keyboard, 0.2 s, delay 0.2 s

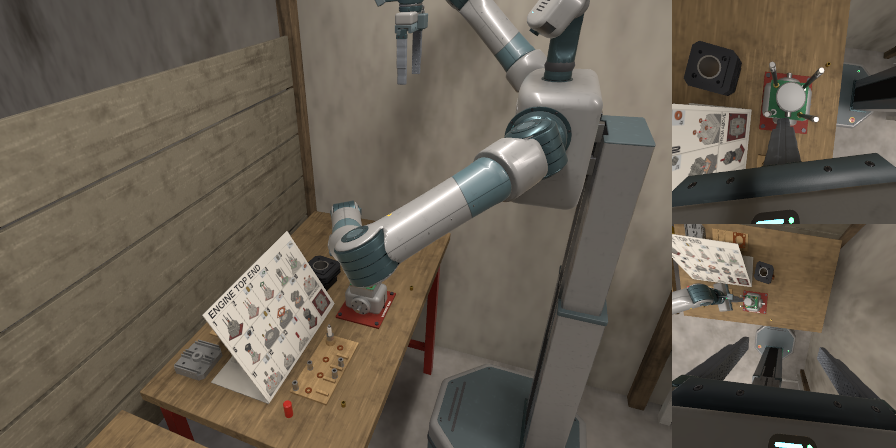R 195 272 1299, 0 100 0, 42 0 91, 128. L 17 817 1074, 10 97 23, 98 -6 -17, 0. Base. Camera 977, -3 50 86, 100 6 0

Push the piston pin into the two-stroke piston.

L> d1 w3
